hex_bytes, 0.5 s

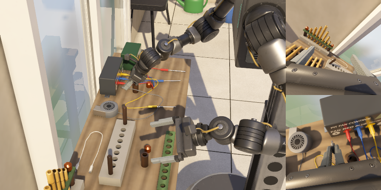R -74 1158 1542, -54 84 9, 17 0 99, 11. L 40 868 871, -93 34 12, -1 -35 94, 110. Base. Camera 1221, 0 62 79, 100 0 0

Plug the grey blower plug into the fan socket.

8478BD91380D7FE7EDFFF800800800800800800000800800800
